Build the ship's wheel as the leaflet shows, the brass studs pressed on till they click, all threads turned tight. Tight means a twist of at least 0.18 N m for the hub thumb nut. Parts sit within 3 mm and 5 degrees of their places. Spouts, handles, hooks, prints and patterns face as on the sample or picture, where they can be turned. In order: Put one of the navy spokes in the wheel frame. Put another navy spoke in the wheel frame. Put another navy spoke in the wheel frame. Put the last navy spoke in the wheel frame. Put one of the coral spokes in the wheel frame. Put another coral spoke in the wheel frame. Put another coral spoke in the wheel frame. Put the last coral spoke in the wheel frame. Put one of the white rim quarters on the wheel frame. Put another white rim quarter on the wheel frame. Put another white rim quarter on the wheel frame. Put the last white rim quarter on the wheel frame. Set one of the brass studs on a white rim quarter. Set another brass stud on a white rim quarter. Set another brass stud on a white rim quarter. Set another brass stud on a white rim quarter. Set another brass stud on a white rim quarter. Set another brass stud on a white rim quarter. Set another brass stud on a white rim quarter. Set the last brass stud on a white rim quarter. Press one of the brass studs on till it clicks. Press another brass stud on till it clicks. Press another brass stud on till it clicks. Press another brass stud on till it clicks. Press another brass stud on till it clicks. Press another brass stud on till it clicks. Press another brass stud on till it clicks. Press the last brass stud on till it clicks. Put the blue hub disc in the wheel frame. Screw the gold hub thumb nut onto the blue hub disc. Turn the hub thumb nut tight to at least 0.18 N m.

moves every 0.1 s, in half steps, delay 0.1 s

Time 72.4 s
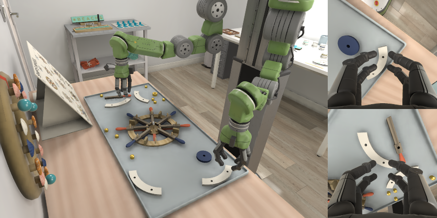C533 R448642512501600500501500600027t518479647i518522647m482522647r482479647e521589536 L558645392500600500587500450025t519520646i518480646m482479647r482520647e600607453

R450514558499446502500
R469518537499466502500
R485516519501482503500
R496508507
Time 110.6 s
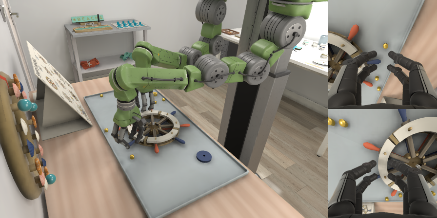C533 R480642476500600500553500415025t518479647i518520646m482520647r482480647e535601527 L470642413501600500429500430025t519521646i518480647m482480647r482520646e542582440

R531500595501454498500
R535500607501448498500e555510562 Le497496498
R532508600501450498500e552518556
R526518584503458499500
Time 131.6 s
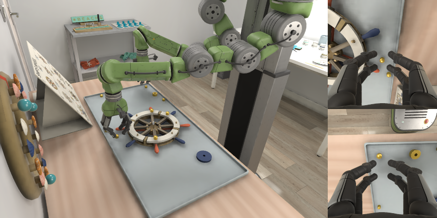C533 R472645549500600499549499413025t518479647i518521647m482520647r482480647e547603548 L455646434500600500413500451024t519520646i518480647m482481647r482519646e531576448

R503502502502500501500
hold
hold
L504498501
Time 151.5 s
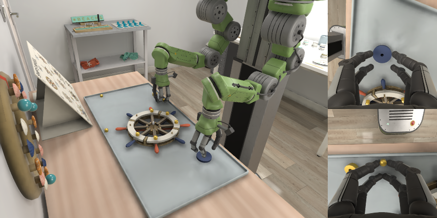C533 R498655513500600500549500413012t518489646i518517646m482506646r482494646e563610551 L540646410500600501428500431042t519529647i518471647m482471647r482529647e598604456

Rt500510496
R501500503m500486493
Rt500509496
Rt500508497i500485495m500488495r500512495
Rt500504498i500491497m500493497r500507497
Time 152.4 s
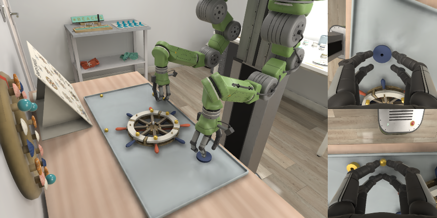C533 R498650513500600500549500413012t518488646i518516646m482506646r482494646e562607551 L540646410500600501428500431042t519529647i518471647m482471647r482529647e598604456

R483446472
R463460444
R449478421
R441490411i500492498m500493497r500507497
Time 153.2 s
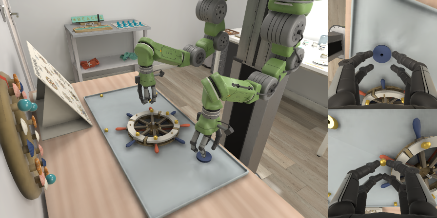C533 R479642483501600501549500413011t518489646i518516646m482506646r482494646e535600530 L540646410500600500428500431042t519529647i518471647m482471647r482529647e598603456

R445498413t500511495i500484493m500486492r500515492
R451498425m500486493r500515493
R464500445
R479500467
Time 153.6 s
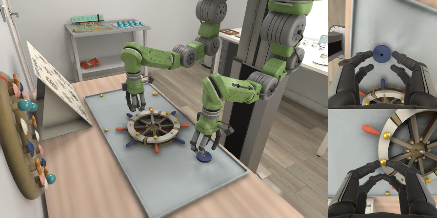C533 R468642467501600501549500413010t518489646i518515646m482505645r482494646e523596517 L540646410500600501428500431042t519529647i518471647m482471647r482529647e598603456

R492498487
R498498499
hold
hold
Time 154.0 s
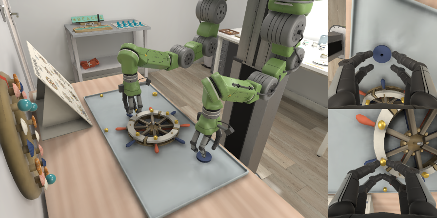C533 R467642465500600500549500413010t518489646i518515646m482505645r482495646e522596516 L540646410500600501428500431042t519529647i518471647m482471647r482529647e598603456

hold
hold
hold
hold
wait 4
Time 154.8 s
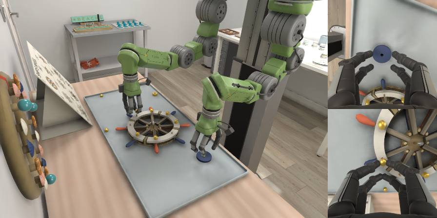C533 R467642465500600500549500413010t518489646i518515646m482505645r482495646e522596516 L540646410500600501428500431042t519529647i518471647m482471647r482529647e598603456

R501508503
R499518502
R499522502
R501516503
R502512501
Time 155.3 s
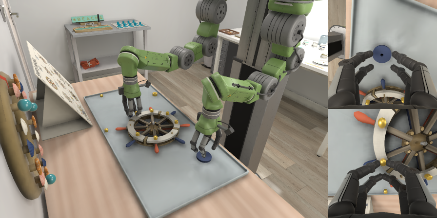C533 R467645465500600500549500413010t518489646i518515646m482505645r482495646e522599516 L540646410500600501428500431042t519529647i518471647m482471647r482529647e598603456

R502508501
hold
hold
Rt500507497i500490497m500491496r500509496
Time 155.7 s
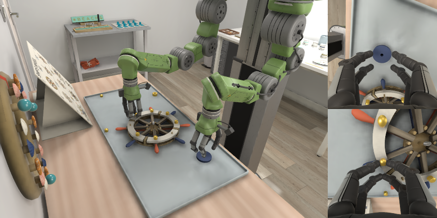C533 R467647465500600500549500413010t518489646i518515646m482505645r482495646e522599516 L540646410500600501428500431042t519529647i518471647m482471647r482529647e598603456

R502496501t500502499i500497499m500497499r500503499
R502494501t500499500i500501500m500501500r500499500
R501492503t500499500i500501500m500501500r500499500
R501486503t500499500i500501500m500501500r500498500
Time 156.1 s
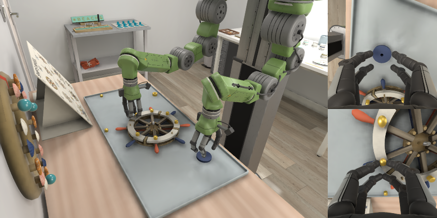C533 R467646465500600500549500413014t518487646i518517647m482507646r482493646e522599516 L540646410500600501428500431042t519529647i518471647m482471647r482529647e598603456

R501480503t500498500i500502500m500502500r500498500
R499478504500498500500t500494500i500506500m500507500r500493500
R493478510500494500500t500493500i500507500m500511500r500489500
R474486533500482500500t500495500i500504500m500510500r500490500
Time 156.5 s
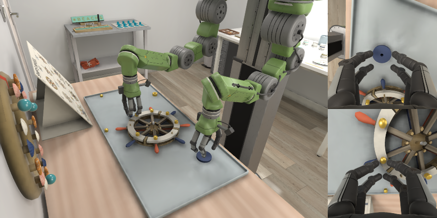C533 R466642466500600500550500413021t518483646i518521647m482511646r482489646e522597516 L540646410500600501428500431042t519529647i518471647m482471647r482529647e598603456

R451494556500470500500i500501500m500507501r500493500
R432498577500458500500i500497500
R421498587502452501500
R419498590502450501500m500501500
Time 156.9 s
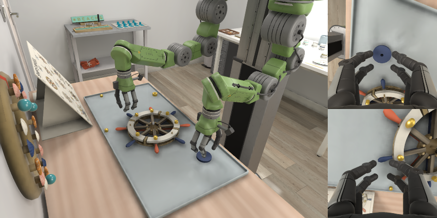C533 R455641478500600500569500428026t518480646i518522647m482519647r482480646e516594521 L540646410500600501428500431042t519529647i518471647m482471647r482529647e598603456

R418498592500450500500
R419498590499448502500
R419498590501448503500
R422498590501448503500e448468528
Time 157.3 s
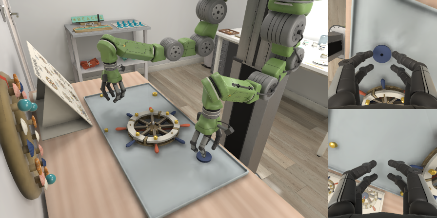C533 R438641497501600500591499458025t518480646i518520647m482520647r482480646e506589528 L540646410500600501428500431042t519529647i518471647m482471647r482529647e598603456

R423500588502450501500e445462529
R432508577502456501500
R444516564501464503500
R464518541501476503500
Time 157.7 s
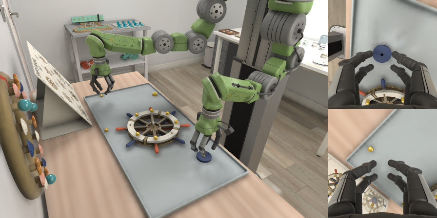C533 R422643514501600500600499490025t518480646i518520647m482520647r482480646e496583533 L540646410500600501428500431042t519529647i518471647m482471647r482529647e598603456

R481514521501488503500
R496508507
hold
hold
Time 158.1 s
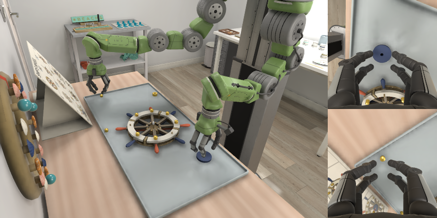C533 R418645518500600500600500499025t518480646i518520647m482520647r482480646e494583534 L540646410500600501428500431042t519529647i518471647m482471647r482529647e598603456

R503498499500500500500
hold
hold
hold
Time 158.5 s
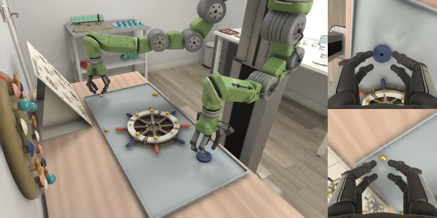C533 R418645518500600500600500499025t518480646i518520647m482520647r482480646e494583534 L540646410500600501428500431042t519529647i518471647m482471647r482529647e598603456

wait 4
R503498499
hold
hold
R503498499
hold
R503500499
R503510499
R503520499
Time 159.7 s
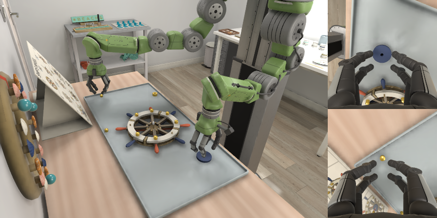C533 R418646518500600500600500499025t518480646i518520647m482520647r482480646e494583534 L540646410500600501428500431042t519529647i518471647m482471647r482529647e598603456

R503528499
R502530501
R502526501
R502518501499500502500
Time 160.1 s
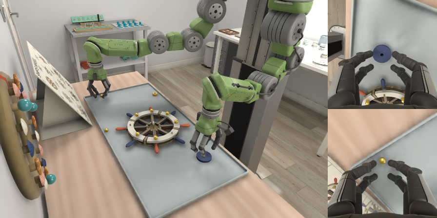C533 R418653518500600500600500499025t518480646i518520647m482520647r482480646e494586534 L540646410500600501428500431042t519529647i518471647m482471647r482529647e598603456

R503510499
R503508499
hold
hold
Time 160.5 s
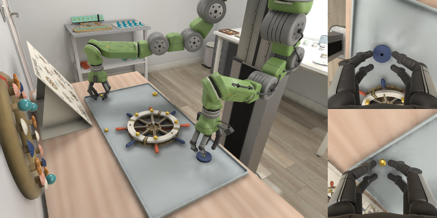C533 R418654518500600500600500499025t518480646i518521647m482520647r482480646e494587534 L540646410500600501428500431042t519529647i518471647m482471647r482529647e598603456

hold
Rt500505500i500495500m500495500r500504500
hold
Rt500505500i500495500m500495500r500504500
Rt500505500i500494500m500495500r500504500
R502500501t500505500m500495500r500504500
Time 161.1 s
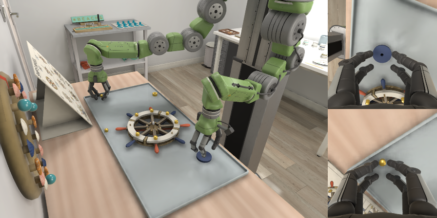C533 R418654518500600500600500499017t518485646i518518647m482515647r482484646e494587534 L540646410500600501428500431042t519529647i518471647m482471647r482529647e598603456

Rt500505500i500494499m500495500r500504500
Rt501500500i500498499m500495500r500504500
Rt500499500m500495500r500504500
Rm500495500r500504500
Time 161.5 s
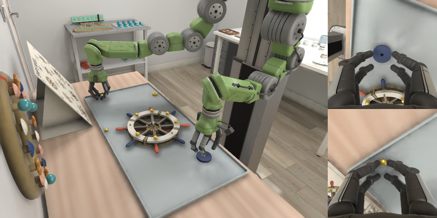C533 R418654518500600500600500499014t519488647i518517647m482510647r482488646e494587534 L540646410500600501428500431042t519529647i518471647m482471647r482529647e598603456

Rm500495500r500504501
Ri500499500r500504501
Rr500505500
Rt500505498i500493498m500493497r500506497
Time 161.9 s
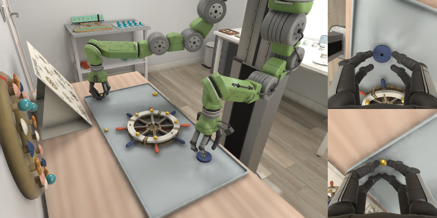C533 R418654518500600500600500499015t518487647i518517647m482506647r482492648e494587534 L540646410500600501428500431042t519529647i518471647m482471647r482529647e598603456

Rt500510496i500486495m500487493r500512493
Rt500513494i500482492m500482490r500516491
Rt500511495i500483493m500483491r500515492
hold
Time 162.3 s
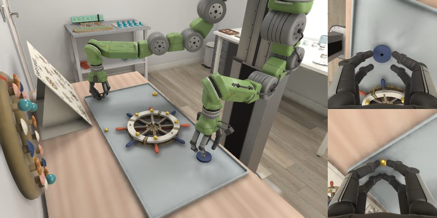C533 R418655518500600500600500499011t518489646i518516646m482505646r482494646e494587534 L540646410500600501428500431042t519529647i518471647m482471647r482529647e598603456

Rt500511496
hold
hold
R502484501
R503466499
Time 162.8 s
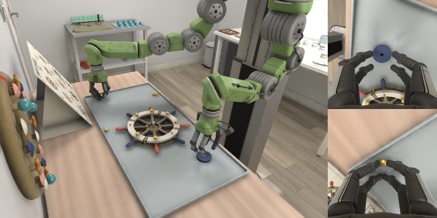C533 R418654518500600500600500499011t518489647i518516646m482505646r482494646e494587534 L540646410500600501428500431042t519529647i518471647m482471647r482529647e598603456

R507448493
R515440481
R532450454
R551468426
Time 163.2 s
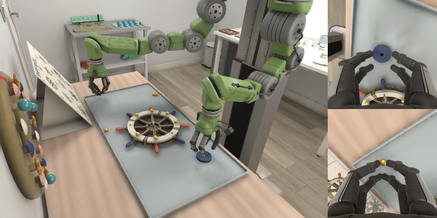C533 R420644515499600500600501499011t518489647i518515646m482505646r482494646e496584533 L540646410500600500428500431042t519529647i518471647m482471647r482529647e598603456

R564486406
R567492398e536504459 Le498502499
R570498398
R570498398
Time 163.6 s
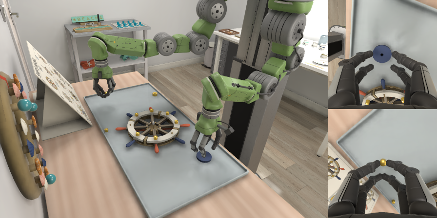C533 R432641495499600500600501499011t518489647i518515646m482505646r482494646e505585524 L540646410500600501428500431042t519529647i518471647m482471647r482529647e598603456

R569500399
R567498398
R567498398
R569498399
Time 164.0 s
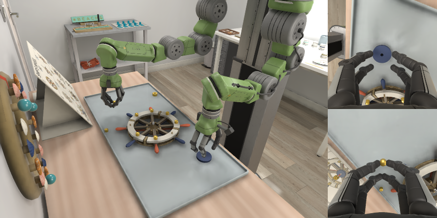C533 R446641474499600500600501499011t518489647i518515646m482505646r482494646e511587515 L540646410500600500428500431042t519529647i518471647m482471647r482529647e598603456

R569498399
R568498401
R559498414
R549498429
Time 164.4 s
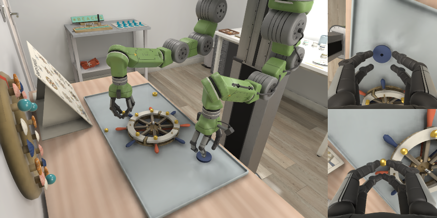C533 R460641453499600501600501499011t518489647i518515646m482505646r482494646e516587505 L540646410500600501428500431042t519529647i518471647m482471647r482529647e598603456

R532498454
R517498478
R506500494
hold
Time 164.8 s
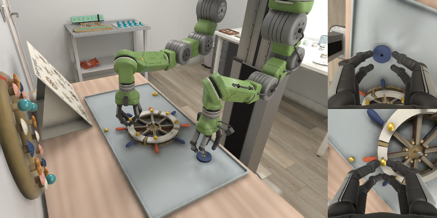C533 R466641444499600500600501499011t518489647i518515646m482505646r482494646e517586502 L540646410500600501428500431042t519529647i518471647m482471647r482529647e598603456

R501498503498498499500
hold
hold
hold
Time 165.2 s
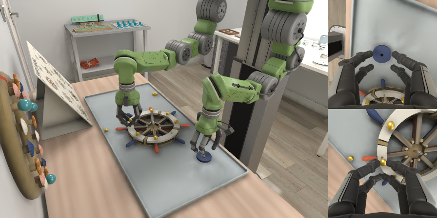C533 R466641444500600500600500499011t518489647i518515646m482505646r482494646e517586502 L540646410500600501428500431042t519529647i518471647m482471647r482529647e598603456

hold
R499498504
hold
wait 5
R501512503
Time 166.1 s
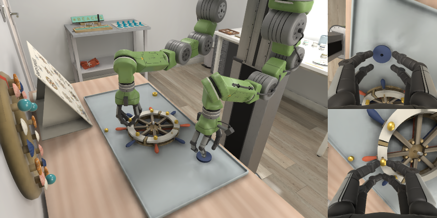C533 R466641444500600500600500499011t518489647i518515646m482505646r482494646e517586502 L540646410500600501428500431042t519529647i518471647m482471647r482529647e598603456

R499522502
R498524503
R499516502
R501512503
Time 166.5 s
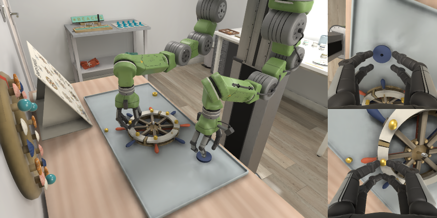C533 R465646444500600500600500499011t518489647i518515646m482505646r482494646e517588502 L540646410500600501428500431042t519529647i518471647m482471647r482529647e598603456

R503508502
hold
hold
hold
R501498503t500509496i500488496m500487494r500511495
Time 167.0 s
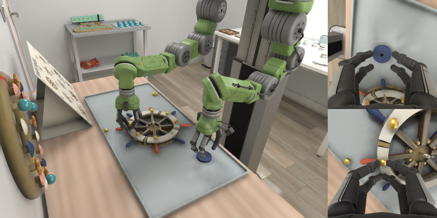C533 R466647444500600500600500499010t518489647i518515646m482505646r482494646e517589502 L540646410500600501428500431042t519529647i518471647m482471647r482529647e598603456

R501496503t500503499i500496499m500496499r500504499
R501494503t500499500i500501500m500501500r500499500
R502492501t500498500m500501500r500499500
R502486501i500501499m500502499r500498499
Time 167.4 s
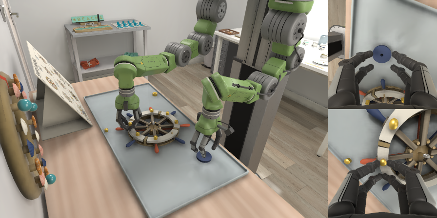C533 R466646444500600500600500499014t518487647i518517647m482506647r482492647e517589502 L540646410500600501428500431042t519529647i518471647m482471647r482529647e598603456

R501480503t500498500i500502500r500498500
R498476503t500495500i500506500m500507500r500493500
R491478506500494500500t500493500i500508500m500513500r500489500
R466484511500480500500i500505500r500490500
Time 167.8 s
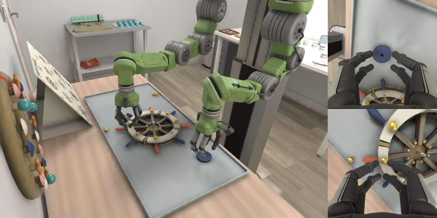C533 R465642444500600500600500501024t518482647i518522647m482512646r482486646e516587502 L540646410500600501428500431042t519529647i518471647m482471647r482529647e598603456

R439494520500466500500i500501500m500508500
R419500525500456500500i500497500
R410502527500452500500i500496500
R416506526499454502500
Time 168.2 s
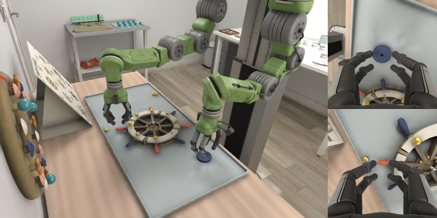C533 R449642449501600500596499530026t518479647i518522647m482520646r482480646e506579501 L540646410500600501428500431042t519529647i518471647m482471647r482529647e598603456

R432512523499462502500
R458518516499474502500e469490499
R478514507499486502500
R492510504
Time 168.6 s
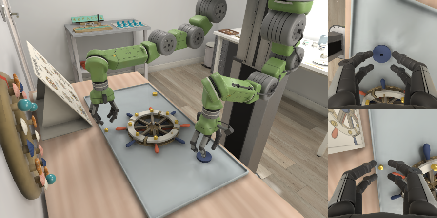C533 R439645452501600500588499548025t518479647i518520647m482520646r482480646e498576500 L540646410500600501428500431042t519529647i518471647m482471647r482529647e598604456

hold
hold
hold
hold
hold
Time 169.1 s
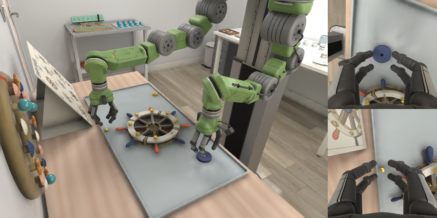C533 R438646452500600500587500548025t518479647i518520647m482520646r482480646e498576500 L540646410500600501428500431042t519529647i518471647m482471647r482529647e598604456

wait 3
R503506502
R503514502502498501500
R503520502
R503520502
